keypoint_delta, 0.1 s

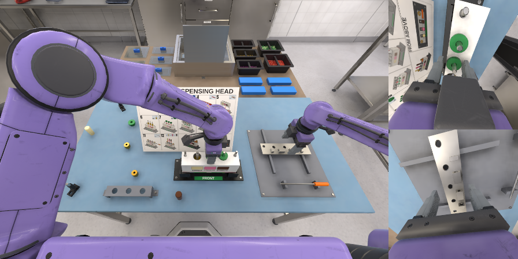R 419 627 360, 0 100 0, -1 0 -100, 72. L 61 563 279, 0 100 0, -1 0 -100, 47. Base. Head 0 55. Camera 691, 0 82 57, 100 0 0

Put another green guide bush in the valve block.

R500499499499500501499500501 L499501497500499495501499504 B500500500 E500499
